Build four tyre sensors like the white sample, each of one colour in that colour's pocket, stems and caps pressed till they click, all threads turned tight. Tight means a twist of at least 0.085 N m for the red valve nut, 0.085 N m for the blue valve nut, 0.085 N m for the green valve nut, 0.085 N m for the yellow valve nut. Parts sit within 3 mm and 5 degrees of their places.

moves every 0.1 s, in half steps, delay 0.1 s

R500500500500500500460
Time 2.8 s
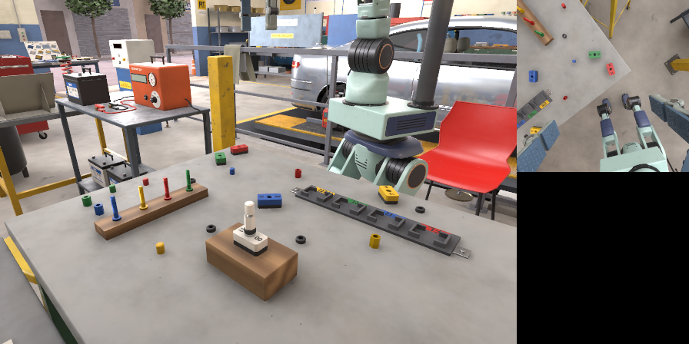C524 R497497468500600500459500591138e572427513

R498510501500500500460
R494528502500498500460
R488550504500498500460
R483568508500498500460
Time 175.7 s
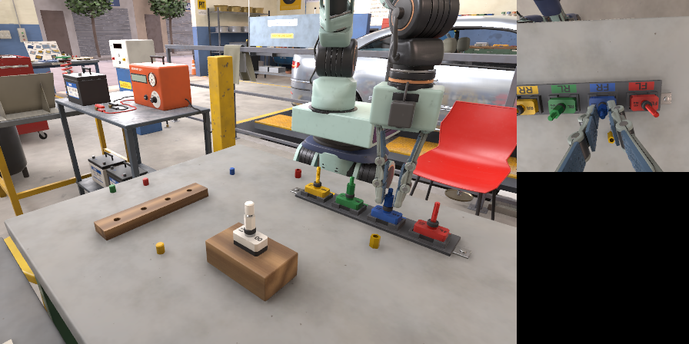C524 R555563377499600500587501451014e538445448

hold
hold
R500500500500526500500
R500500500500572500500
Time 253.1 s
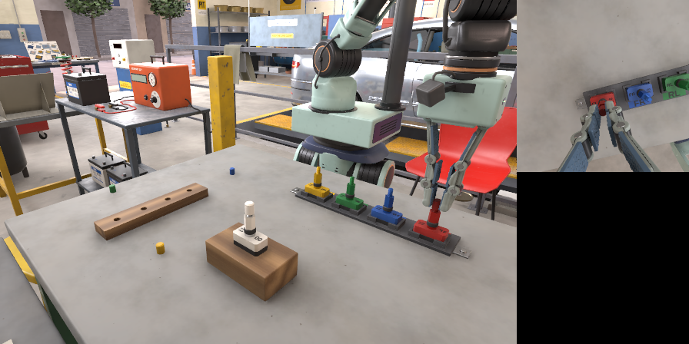C524 R569558365500600500426500567011e579451444

hold
R500492500
hold
hold
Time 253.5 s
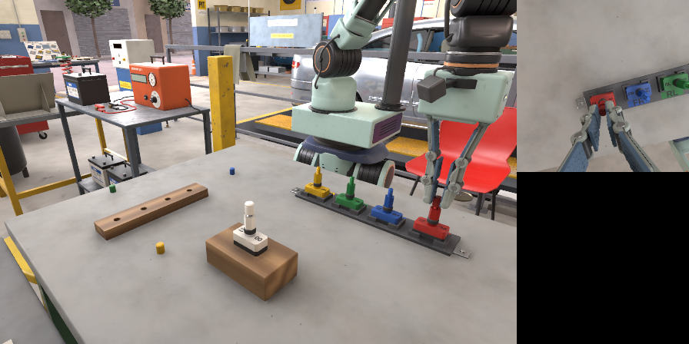C524 R568556365500600500426500567011e579451444

R500506500
R500510500
R500508500
hold
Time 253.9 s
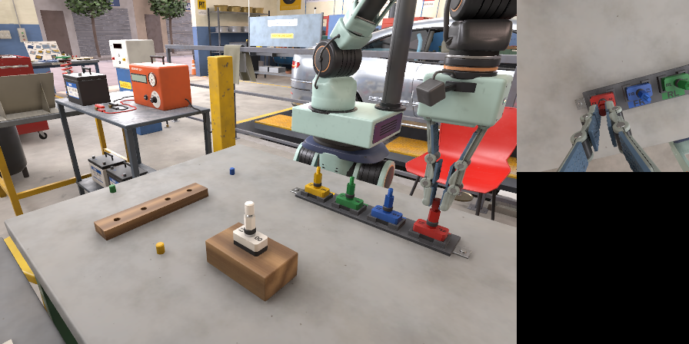C524 R568558365500600500426500567011e579451444

hold
R500500500500500500521
hold
hold
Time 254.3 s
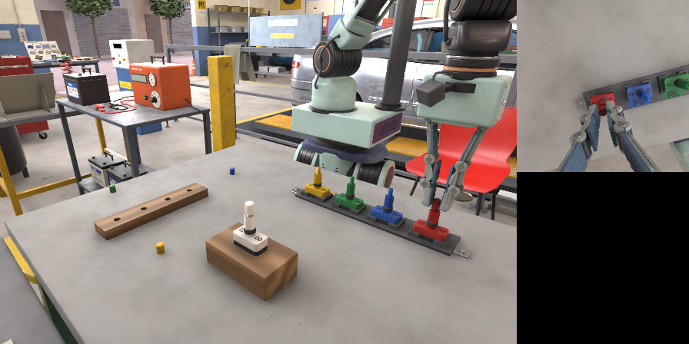C524 R568558365500600500426500567017e579451444

hold
hold
hold
R500490500
R500474500
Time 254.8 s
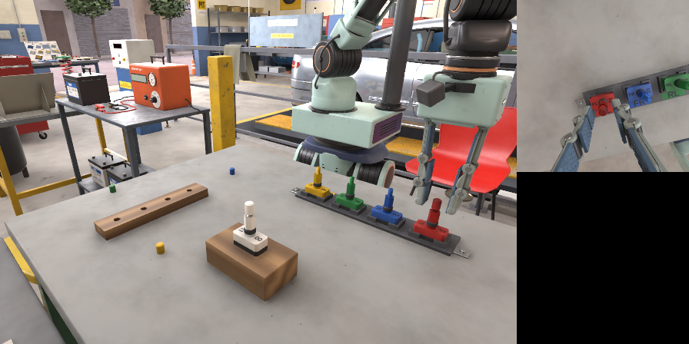C524 R568558365500600500426500567033e579451444

R490454503
R472442509
R447444516
R421462525
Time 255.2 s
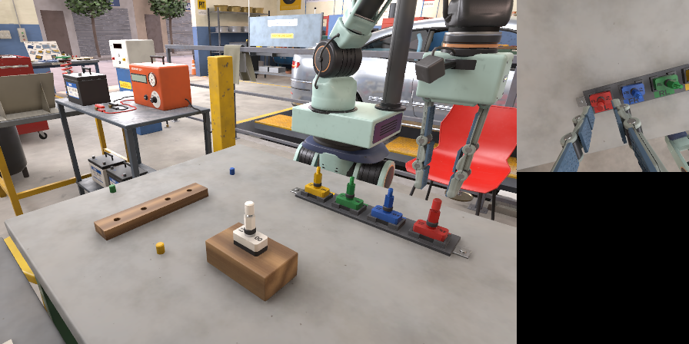C524 R566549365500600500426500567033e577448447

R406482529e470482513
R399492529
R400500531
R399506532
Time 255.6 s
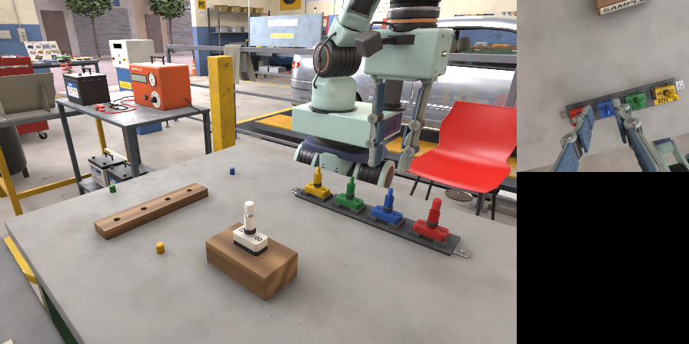C524 R547543371500600500426500567033e570443450

R400508531
R399508529
R400510531
R400510531
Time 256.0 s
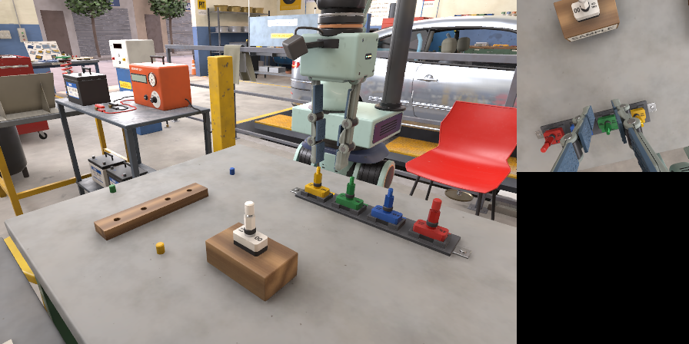C524 R527544377500600500426500567033e561442451

R399508529e466508488
R401508528
R402508530
R400508531
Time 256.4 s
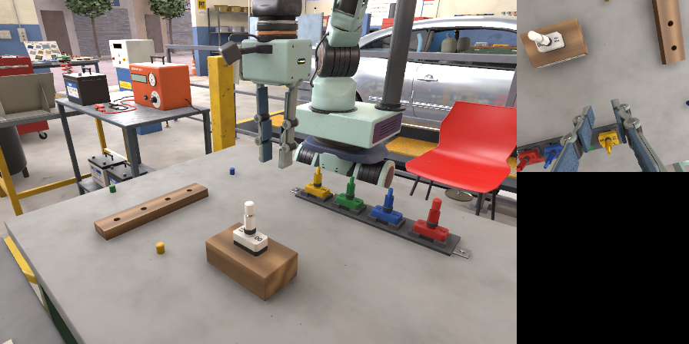C524 R505546384500600500426500567033e552443448

R400508531
R400510531
R400510531
R400508531
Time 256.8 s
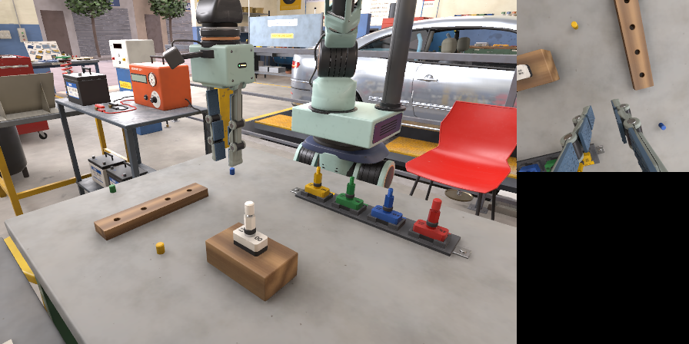C524 R483548391500600500426500567033e541446445

R400508531e448528484
R400510531
R399510529
R397510530
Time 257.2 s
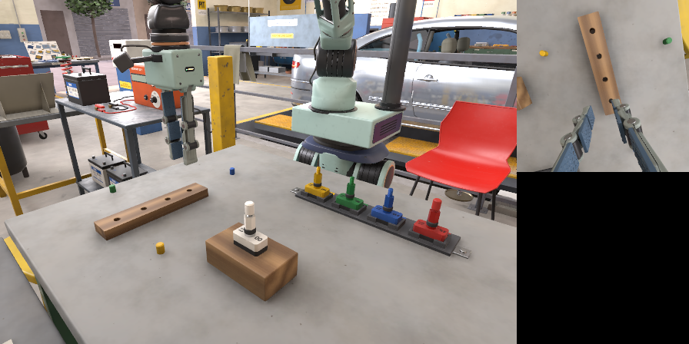C524 R461550397500600501426500567033e528453442

R399510532
R400514531
R403522528
R406532529
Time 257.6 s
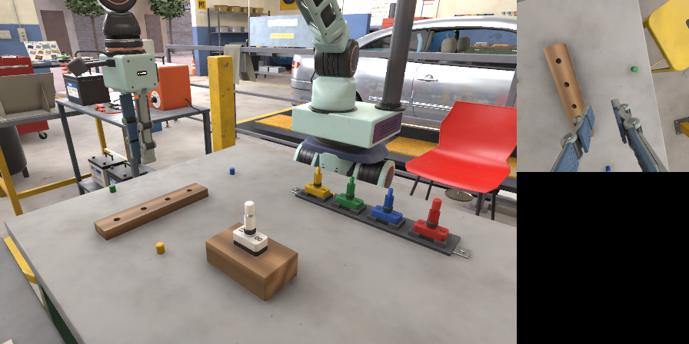C524 R436553405500600501426500567033e512462442

R421542525
R441552518
R463556508
R482554503
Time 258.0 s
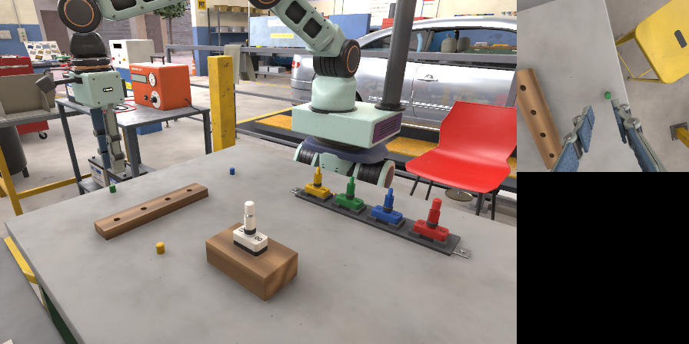C524 R419562410501600501426500567033e497475444

R496544501
R500534500
R502520499
hold
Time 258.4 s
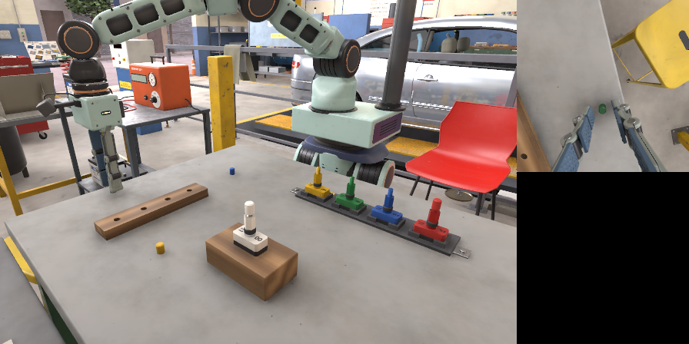C524 R417572411500600501426500567033e495480444

hold
hold
hold
R500500500500500500467
hold
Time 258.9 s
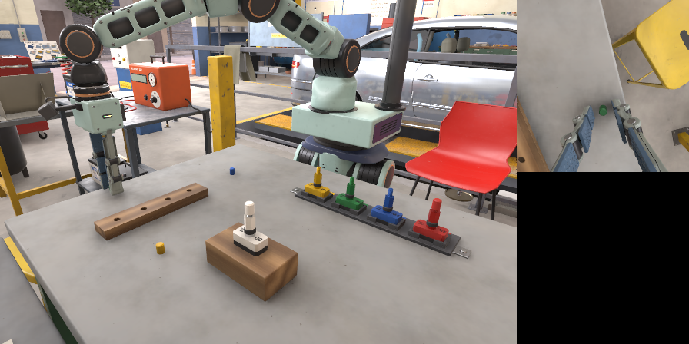C524 R417573411500600501426499567033e495480443

hold
hold
hold
hold
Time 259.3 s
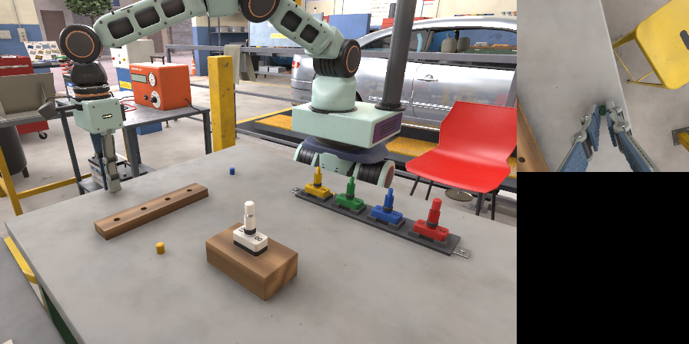C524 R417573411500600501426499567012e495480443

R500490500e506498495
R500474500
R512456499
R529440495
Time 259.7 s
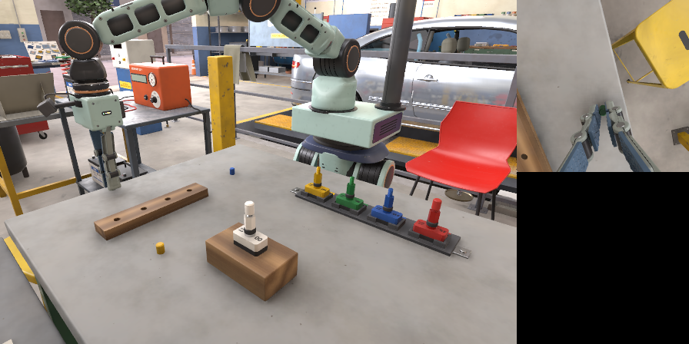C524 R417570411500600500426499567011e496479443

R554440492
R577448486
R591458484
R598468483
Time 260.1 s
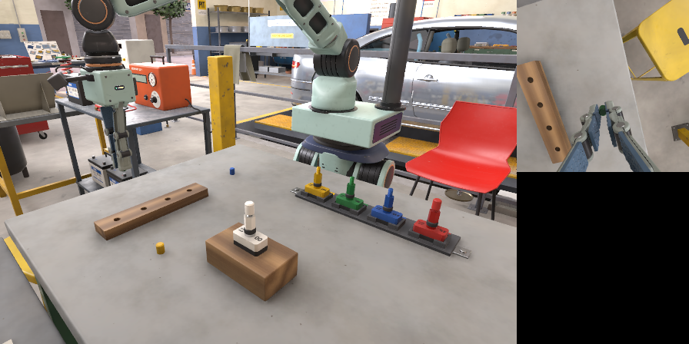C524 R428558409499600500426500567011e506466443

R599476485
R601482484e576454505
R601484484
R602484482
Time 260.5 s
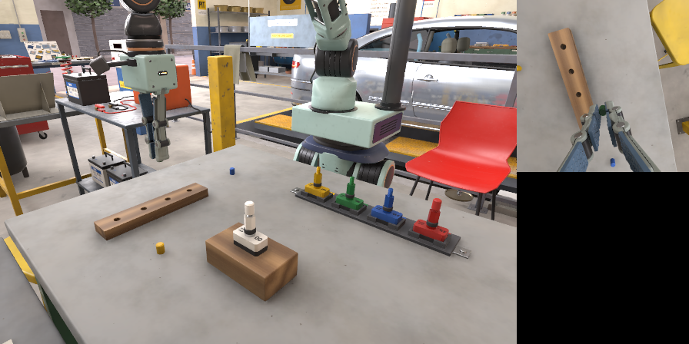C524 R449552405499600500426499567011e523453444

R604484481
R602484482
R601484484
R601484484
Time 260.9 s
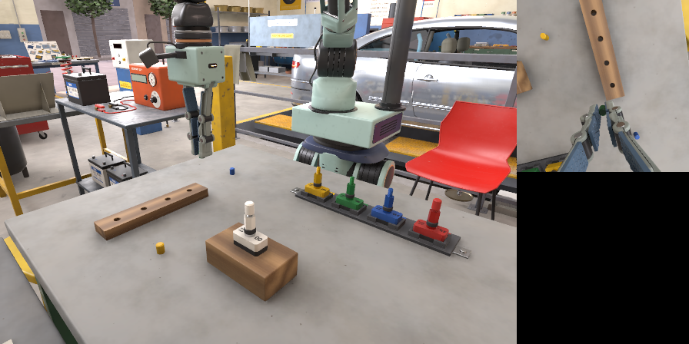C524 R472549401499600500426499567011e538444449

R601484484
R601484484e552480526
R602484482
R604486481
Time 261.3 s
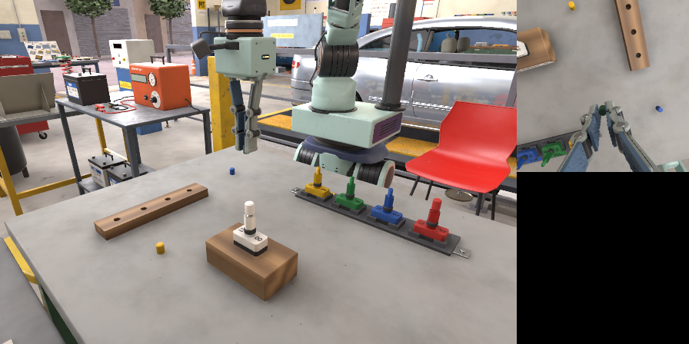C524 R494545398499600500426500568011e550438456

R602486482
R602488482
R601492484
R601498484
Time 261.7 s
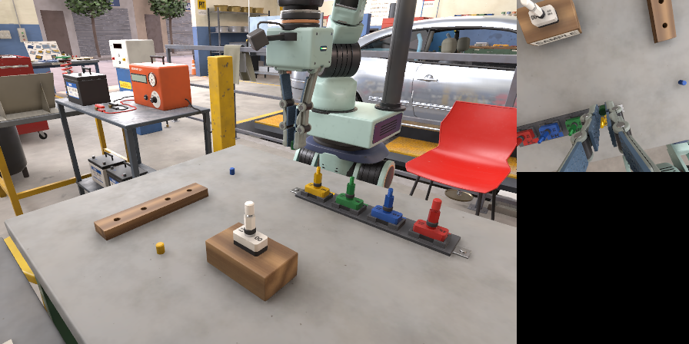C524 R514542394499600500426499568011e558435462

R591510484
R577524486
R556536490
R532542496
